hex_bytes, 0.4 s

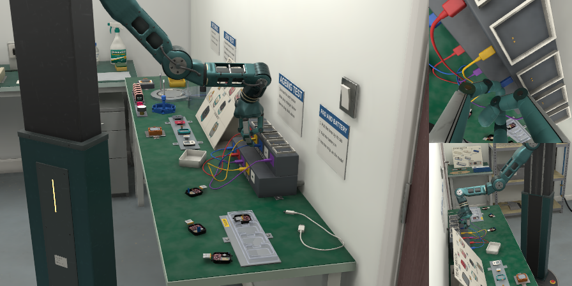R 131 657 1759, 14 99 -7, 63 -14 -76, 8, tips 0 -8 147, -18 -11 98, -7 4 148. Base. Camera 775, 0 35 94, 100 -1 0

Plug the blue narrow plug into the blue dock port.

8448247F9800800800F82800800800800800800800800800800800800
